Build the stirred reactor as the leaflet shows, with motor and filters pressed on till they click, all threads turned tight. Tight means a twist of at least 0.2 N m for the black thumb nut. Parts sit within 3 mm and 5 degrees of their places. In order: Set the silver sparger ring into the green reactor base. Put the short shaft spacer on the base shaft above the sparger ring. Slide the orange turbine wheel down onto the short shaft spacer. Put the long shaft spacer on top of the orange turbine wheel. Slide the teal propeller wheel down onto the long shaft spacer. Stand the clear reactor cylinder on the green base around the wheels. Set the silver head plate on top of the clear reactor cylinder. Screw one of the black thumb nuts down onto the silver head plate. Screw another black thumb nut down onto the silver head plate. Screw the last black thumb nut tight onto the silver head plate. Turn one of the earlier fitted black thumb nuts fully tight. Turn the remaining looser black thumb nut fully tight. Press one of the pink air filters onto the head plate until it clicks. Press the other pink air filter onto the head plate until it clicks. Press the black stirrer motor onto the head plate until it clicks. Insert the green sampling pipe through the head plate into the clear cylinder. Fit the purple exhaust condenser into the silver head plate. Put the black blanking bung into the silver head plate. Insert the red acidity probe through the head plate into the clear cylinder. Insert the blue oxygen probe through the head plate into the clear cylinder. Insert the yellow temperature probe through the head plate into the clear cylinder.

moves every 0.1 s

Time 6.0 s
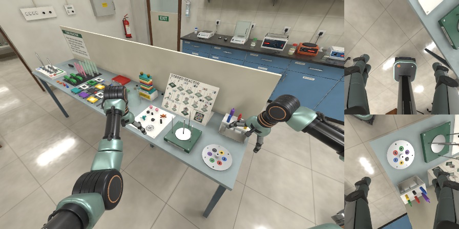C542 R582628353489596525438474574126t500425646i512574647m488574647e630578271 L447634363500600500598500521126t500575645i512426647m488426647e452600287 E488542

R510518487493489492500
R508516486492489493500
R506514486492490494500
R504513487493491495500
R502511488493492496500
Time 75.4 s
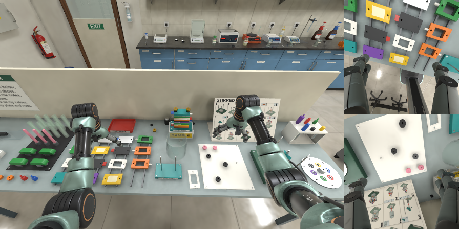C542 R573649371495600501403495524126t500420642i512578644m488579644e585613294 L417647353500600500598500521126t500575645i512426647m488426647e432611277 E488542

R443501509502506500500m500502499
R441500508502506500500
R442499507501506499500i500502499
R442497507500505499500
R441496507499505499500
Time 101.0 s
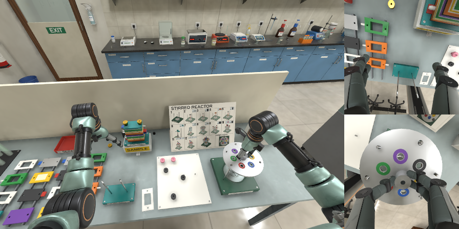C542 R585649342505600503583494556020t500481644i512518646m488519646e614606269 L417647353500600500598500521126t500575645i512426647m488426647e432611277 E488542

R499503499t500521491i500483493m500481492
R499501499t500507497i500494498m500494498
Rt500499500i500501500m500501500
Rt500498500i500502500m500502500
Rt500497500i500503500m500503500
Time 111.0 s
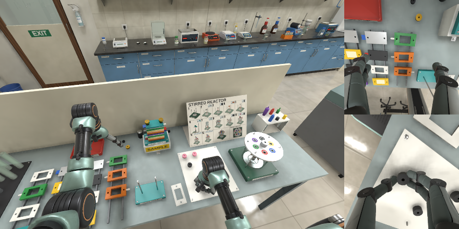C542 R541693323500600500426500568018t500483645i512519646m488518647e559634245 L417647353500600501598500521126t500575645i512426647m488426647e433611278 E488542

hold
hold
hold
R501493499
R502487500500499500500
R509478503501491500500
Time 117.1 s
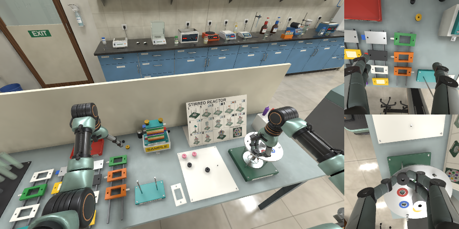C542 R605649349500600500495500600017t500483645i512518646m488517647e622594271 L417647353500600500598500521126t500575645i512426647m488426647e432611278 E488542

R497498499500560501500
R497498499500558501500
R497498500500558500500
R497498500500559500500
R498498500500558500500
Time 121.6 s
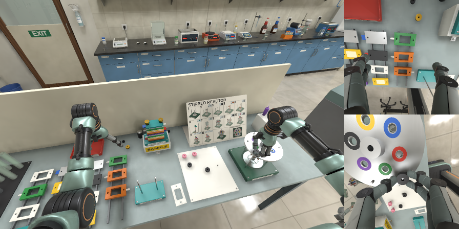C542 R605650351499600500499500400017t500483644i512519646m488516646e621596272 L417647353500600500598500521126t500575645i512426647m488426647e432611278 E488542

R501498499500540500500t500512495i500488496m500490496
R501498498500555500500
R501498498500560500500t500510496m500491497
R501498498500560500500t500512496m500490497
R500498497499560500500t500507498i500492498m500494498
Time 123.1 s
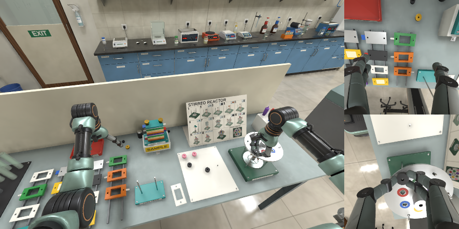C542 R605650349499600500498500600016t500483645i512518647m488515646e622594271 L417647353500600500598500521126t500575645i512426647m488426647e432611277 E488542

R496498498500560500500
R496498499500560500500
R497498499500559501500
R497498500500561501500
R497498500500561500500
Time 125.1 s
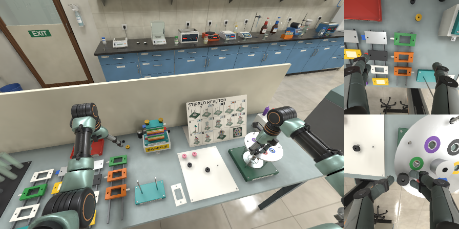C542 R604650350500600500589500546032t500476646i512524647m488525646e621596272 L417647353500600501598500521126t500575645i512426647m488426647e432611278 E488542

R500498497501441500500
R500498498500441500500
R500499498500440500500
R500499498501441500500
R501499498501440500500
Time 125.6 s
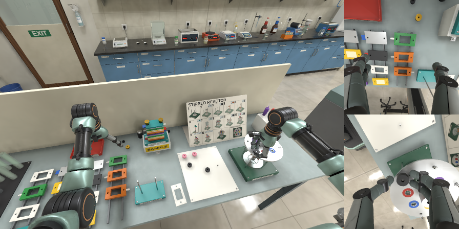C542 R605650349499600500504500600032t500475646i512524647m488524646e622595271 L417647353500600500598500521126t500575645i512426647m488426647e432611277 E488542

R501498499500439499500
R501498499500439499500
R500498499500440500500
R501499499500441500500
R500499500501441500500
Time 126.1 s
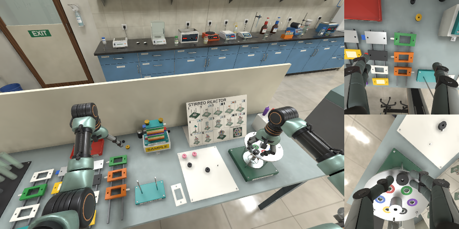C542 R605650350500600500414500551032t500475646i512524647m488524646e622595272 L417647353500600500598500521126t500575645i512426647m488426647e432611278 E488542

R500499500501440500500
R500498499500440500500
R499498499500439500500
R499498500501439500500
R499499500501441499500
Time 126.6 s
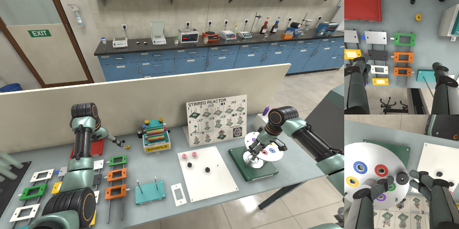C542 R605650350499600500414499449032t500475646i512524647m488524646e622595272 L417647353500600500598500521126t500575645i512426647m488426647e432611277 E488542

R499499499501440499500
R498499499500440500500t500505500i500494500m500495500
R498498499500440500500
R498498499500447500500t500505500i500494500m500495500
R498498499501466500500t500505500i500495500m500495500
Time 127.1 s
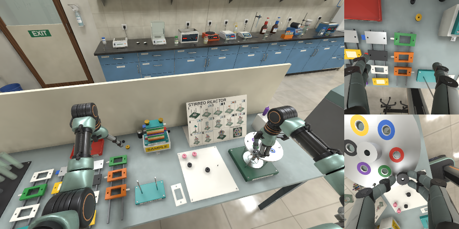C542 R605650351499600500496500400022t500480646i512520647m488519647e621596273 L417647353500600500598500521126t500575645i512426647m488426647e432611278 E488542

R499499499501487500500t500501500i500497499m500499500
Rt500505498i500494498m500497499
Rt500509496i500490496m500493497
R500499499500505500500t500506497i500493497m500496498
R500498499500526500500t500506497i500492497m500495498
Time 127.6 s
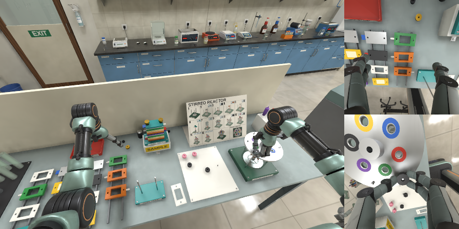C542 R605650351499600500495500400017t500483644i512518646m488517646e621596272 L417647353500600500598500521126t500575645i512426647m488426647e432611278 E488542

R500498498500547500500t500507497
R500498498500558500500i500491497m500494498
R500498498500559500500
R500498497499560500500t500508498
R500498497499560500500m500495499
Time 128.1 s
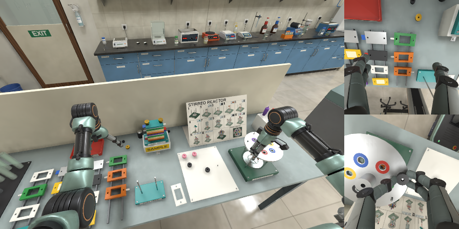C542 R605650350499600500412499452017t500483645i512518646m488516645e621595272 L417647353500600500598500521126t500575645i512426647m488426647e432611277 E488542

R500498497500561500500
R499498497500560500500i500492498
R499498497500560500500
R499498497500560500500
R498499497500561500500
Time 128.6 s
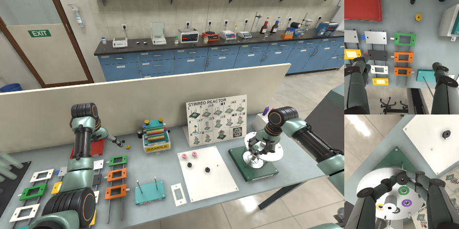C542 R605650350500600500416500554017t500483645i512517647m488516646e622595271 L417647353500600500598500521126t500575645i512426647m488426647e432611277 E488542

R498499497500560501500
R498498497500559501500
R497498498500561500500t500510496i500491497m500494498
R497499498500561500500t500508497i500492497m500495498
R497499498500561500500t500510496i500491497m500494498
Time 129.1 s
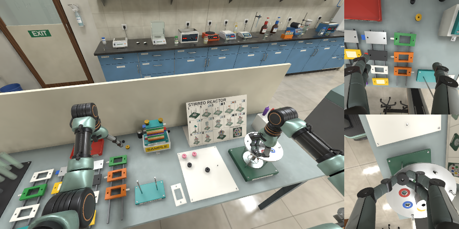C542 R605650349500600500506500600016t500483645i512517647m488516646e622595271 L417647353500600500598500521126t500575645i512426647m488426647e432611277 E488542

R497498499500560501500t500512495i500489496m500492497
R497498499500561501500
R497498500500560500500t500512495
R497498500500560500500
R498498500500559500500
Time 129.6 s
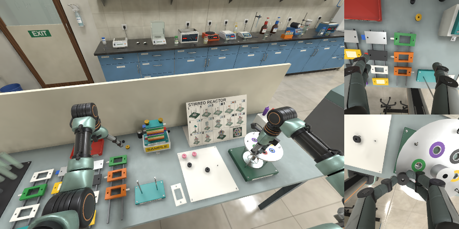C542 R604650350499600500591501542016t500484644i512517647m488516646e621596272 L417647353500600500598500521126t500575645i512426647m488426647e432611278 E488542

R498498500500560500500
R498499501500560500500
R499499501500560500500
R499498500500561500500t500509497i500491497m500493498
R500498500500561500500t500503499i500496499m500497499
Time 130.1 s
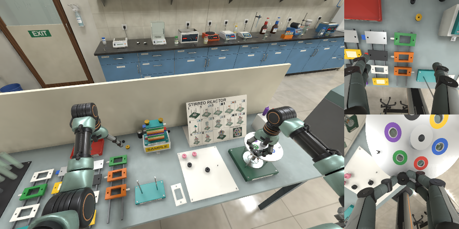C542 R604650350500600500581500441016t500484645i512518647m488516646e620597272 L417647353500600501598500521126t500575645i512426647m488426647e432611278 E488542

R500499500500557500500t500499500i500501500m500501500
R499499499500522500500t500498500i500502500m500502500
R499499499501477500500t500497500i500503500m500503500
R499499498501448500500t500496500i500504500m500504500
R499498498501440500500t500495500i500504499m500506500
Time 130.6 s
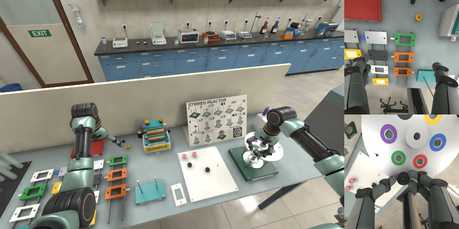C542 R604650350499600500587501451025t500480645i512522647m488521646e621596272 L417647353500600501598500521126t500575645i512426647m488426647e432611278 E488542

R499498497500439500500t500495500m500505500
R500499497500440499500t500497501m500503501
R500499497500440499500m500501500
R500499497501441500500t500499500
R499498497500439500500t500499500m500499500
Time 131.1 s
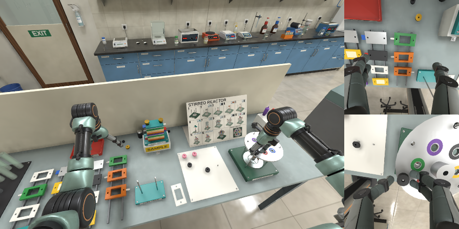C542 R604650350499600500585500553032t500476645i512525646m488524646e621596272 L417647353500600500598500521126t500575645i512426647m488426647e432611277 E488542

R500498497500440500500i500499500
R500498498501441500500
R501499498501439500500
R501499498500440500500
R501499498500439500500
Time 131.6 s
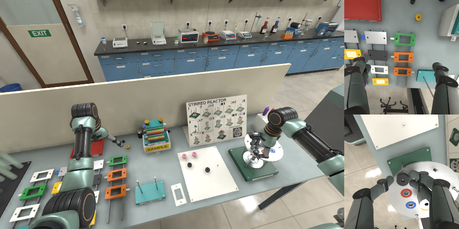C542 R605650349499600500495500600031t500475645i512524646m488524647e622595271 L417647353500600500598500521126t500575645i512426647m488426647e432611278 E488542

R501498499500440500500
R501498499501439500500
R500498500501440500500
R500499499501440499500
R500499499500439499500
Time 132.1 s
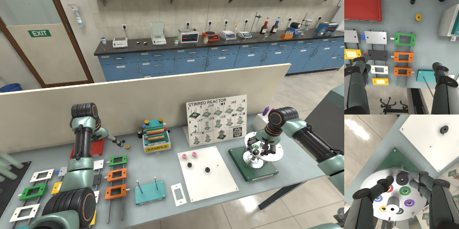C542 R605650350500600500410499543031t500475645i512524646m488524647e622595271 L417647353500600500598500521126t500575645i512426647m488426647e432611278 E488542

R500499500500440500500
R499498500500441500500
R499498500501440500500
R499498499501440500500
R499499499501440499500
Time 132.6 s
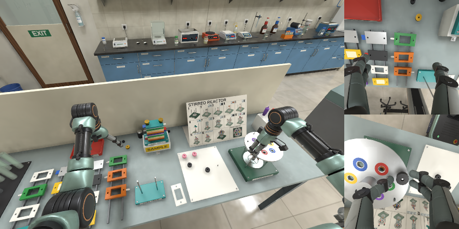C542 R605650350499600500418499442031t500475645i512524646m488524647e621595272 L417647353500600500598500521126t500575645i512426647m488426647e432611277 E488542

R499499499500439499500t500501500m500499500
R498499499500440500500t500505500i500496500m500495500
R498499499500440500500
R498498499501452500500t500505500m500495500
R499498499501476500500t500505500i500496500m500495500
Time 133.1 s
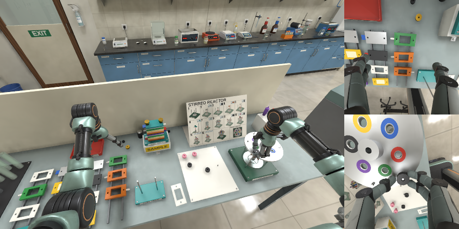C542 R605650351499600500500500400022t500480645i512520646m488519647e621596272 L417647353500600500598500521126t500575645i512426647m488426647e432611277 E488542

Ri500496500
Rm500501500
Rt500503499i500499500m500497499
R500499499500513500500t500509496i500495498m500493497
R500499498500535500500t500510496i500493498m500491497
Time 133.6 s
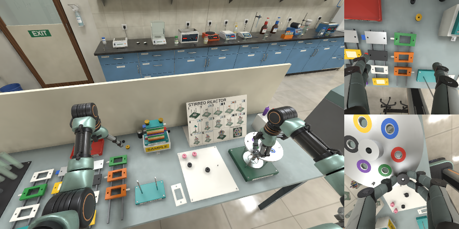C542 R605650351499600500489500401017t500483645i512519646m488517646e621596272 L417647353500600500598500521126t500575645i512426647m488426647e432611278 E488542

R500499498500552500500
R500498498500557500500t500509497i500493498m500491498
R500498497500558500500m500492498
R500498497500558500500
R500498497499560500500
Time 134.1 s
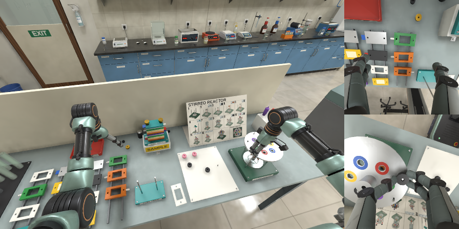C542 R605650350500600500410500457016t500483645i512518646m488516646e621595272 L417647353500600500598500521126t500575645i512426647m488426647e432611277 E488542

R500498497499559500500
R499498497500559500500
R499498497500558500500t500510496
R498498497500559500500
R498498497500558500500t500512495i500493497m500492497
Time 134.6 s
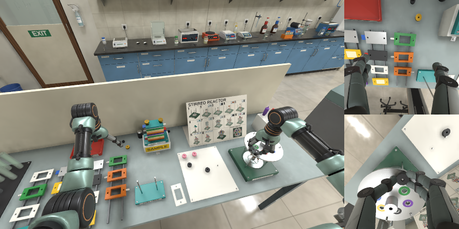C542 R605650350500600500417500556016t500483645i512517646m488516646e621595272 L417647353500600500598500521126t500575645i512426647m488426647e432611277 E488542

R498498497500559500500t500511496i500493498
R497498497500559500500t500512495i500492497m500491497
R497498498500558500500t500513495i500491497m500490497
R497498498500559500500t500514494m500490496
R497498498501559500500
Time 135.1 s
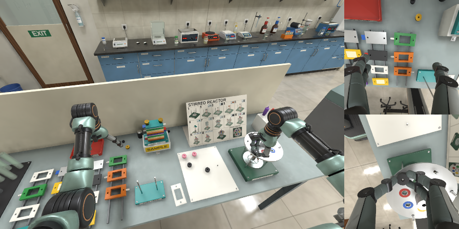C542 R605650349500600500507500600016t500484645i512517646m488516646e621595271 L417647353500600500598500521126t500575645i512426647m488426647e432611277 E488542

R497498499501559500500
R497498499500558501500
R497498500500558501500
R497498500500558500500
R498498500500559500500
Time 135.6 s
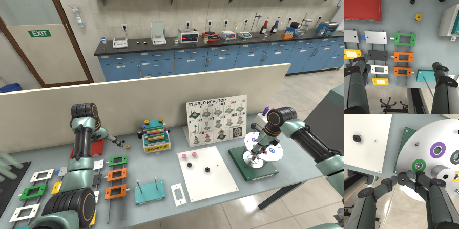C542 R604650350500600500590500544016t500484645i512517646m488516646e621596272 L417647353500600500598500521126t500575645i512426647m488426647e432611278 E488542

R498498501500558500500
R498498501500559500500
R499498501500558500500
R499498500500559500500
R500498500500559500500t500507497i500495498m500494498
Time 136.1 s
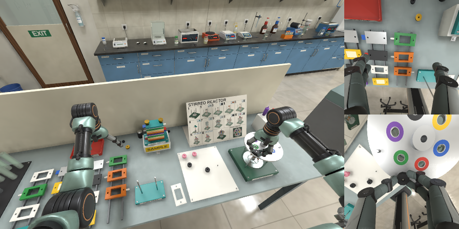C542 R604650350499600500583500445016t500484645i512518646m488516646e620597272 L417647353500600500598500521126t500575645i512426647m488426647e432611278 E488542

R500497500500559500500t500500499i500499500m500500501
R500497500500535500500t500498500i500501500m500502500
R499498499501489500500t500497500i500502500m500503500
R498498498501456500500t500496500i500504500m500503499
R499498497500444499500t500494501i500505500m500505500
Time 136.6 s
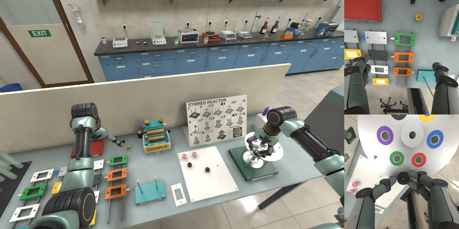C542 R604650351499600500582501443024t500480645i512522647m488521647e621596272 L417647353500600501598500521126t500575645i512426647m488426647e432611278 E488542

R500499497500442499500m500505500
R499500497500442500500t500496501i500502500m500503500
R499499497500442500500t500498500
R499498497500443500500
R500498497501442500500t500499500
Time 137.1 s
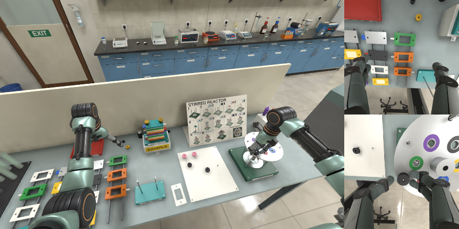C542 R604650350500600500591500541032t500475645i512524647m488524647e621596272 L417647353500600500598500521126t500575645i512426647m488426647e432611278 E488542

R500499497501442500500
R501499498500441500500
R501498498500442500500
R501498499500442500500
R500499498501442500500
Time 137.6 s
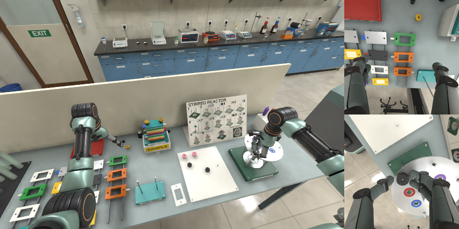C542 R605650350499600500511500599032t500475646i512524647m488524647e622595271 L417647353500600500598500521126t500575645i512426647m488426647e432611277 E488542

R500499498501442500500t500505500i500495500m500495500
R501498498501443499500
R501498499500454499500t500505500i500495500m500495500
R500499499500477500500t500505500i500495500m500495500
R499499499t500502500i500499500m500499500
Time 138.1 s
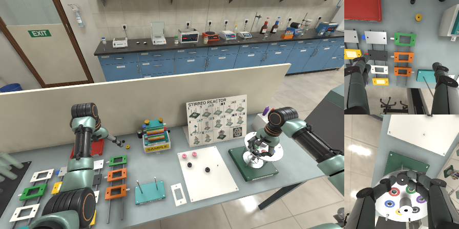C542 R605650350499600500443499582020t500481646i512518647m488518647e622595271 L417647353500600500598500521126t500575645i512426647m488426647e432611278 E488542

Rt500506498i500495499m500495499
R499498498500500500500t500510496i500493497m500492497
R499498498500512500500t500506497i500496498m500495498
R498498498500534500500t500507497i500496498m500495498
R498498498500552500500t500509497i500495499m500493498
R498498498500558500500
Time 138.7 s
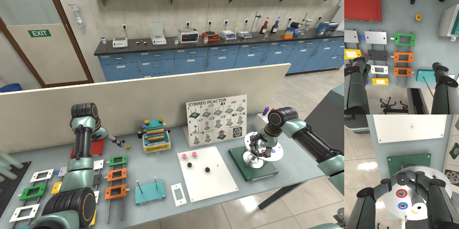C542 R605650349499600500491500600017t500483645i512517646m488517646e622595271 L417647353500600500598500521126t500575645i512426647m488426647e432611277 E488542

R498498498500559500500i500494498
R498498499500560500500t500510496i500493497m500491497
R498498499500560500500
R498498499500561500500
R498498500500562500500
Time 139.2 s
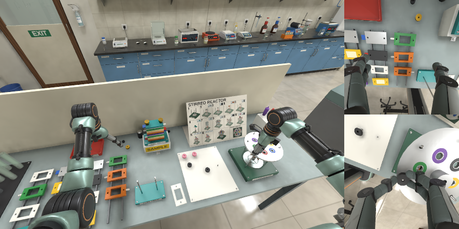C542 R604650350500600500584500555016t500483645i512517646m488517646e621595271 L417647353500600500598500521126t500575645i512426647m488426647e432611277 E488542

R498498500500561500500t500511496i500492498m500490497
R498498500500561500500
R499498500500561501500t500512495i500491497m500489496
R499498500500562501500t500507497i500494498m500493498
R499498499500561500500t500501500i500499500m500499500
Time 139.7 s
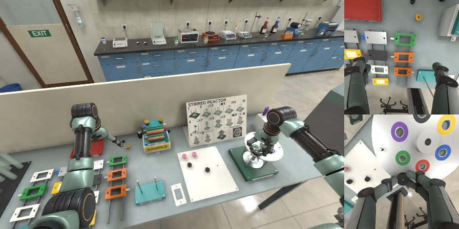C542 R604650350499600500588501452016t500484645i512517646m488518646e620596272 L417647353500600500598500521126t500575645i512426647m488426647e432611277 E488542

R499498499500554500500t500498500i500501500m500501500
R499498499500530500500t500497500i500502500m500502500
R499498498500510500500t500496500i500503500m500503500
Rt500495500i500505500m500504500
Rt500495501i500506500m500504500
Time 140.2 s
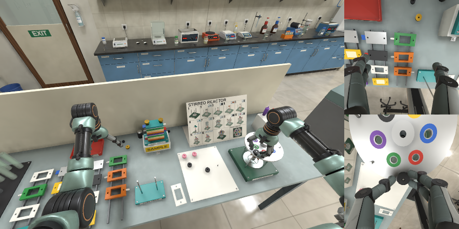C542 R604650351499600500563500423026t500478645i512522647m488522647e621596272 L417647353500600500598500521126t500575645i512426647m488426647e432611277 E488542

Rt500496500i500505500
Ri500502500
R500493499
R499487499500499500500t500498500m500501500
R492483497500489500500
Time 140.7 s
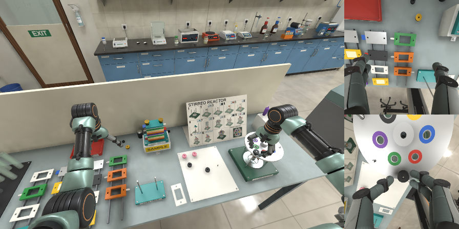C542 R604647350499600500565500424033t500475645i512525647m488525647e621595273 L417647353500600500598500521126t500575645i512426647m488426647e432611277 E488542

R482485496500476499500
R474491495500465499500
R470498494500458499500
R470503494500455500500
R470506495500454500500
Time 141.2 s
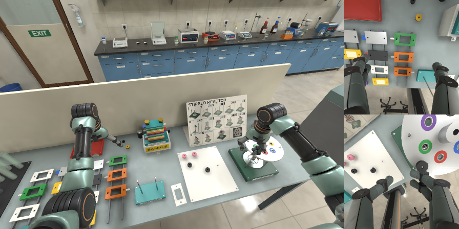C542 R591645348500600500598500481034t500474645i512525647m488525647e616602274 L417647353500600500598500521126t500575645i512426647m488426647e432611277 E488542

R472510496500454500500
R473513496500453500500
R475515496500453500500
R476517497500454500500
R478519498500454500500
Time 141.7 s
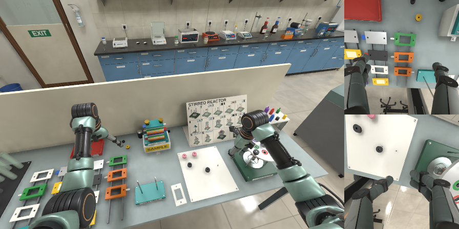C542 R578653347500600500580500559034t500474645i512525647m488525647e603614274 L417647353500600501598500521126t500575645i512426647m488426647e432611278 E488542

R478521499499454500500
R479522499500454500500
R479522499500455500500
R480523499500454500500
R480523499500453500500
